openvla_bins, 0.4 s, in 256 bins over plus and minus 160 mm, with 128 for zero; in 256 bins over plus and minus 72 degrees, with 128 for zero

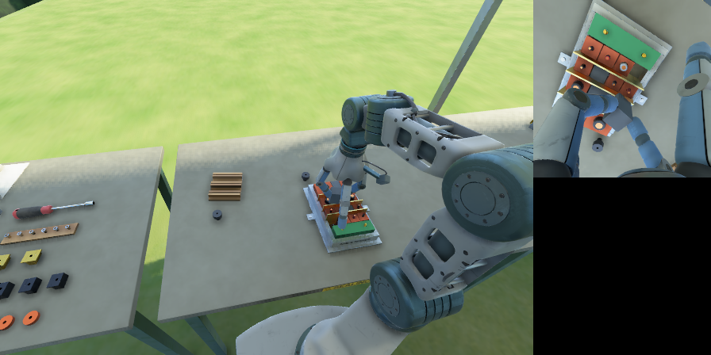R 203 44 690, 0 69 73, -100 -7 6, 24, tips 0 -20 157, 108 0 151, 0 22 157, -107 0 152. Base. Camera 651, 0 -70 -71

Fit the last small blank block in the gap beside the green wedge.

129 157 110 128 112 112 14 128 128 128 128 128 128 128 128 128 133 128 131 128 128 128
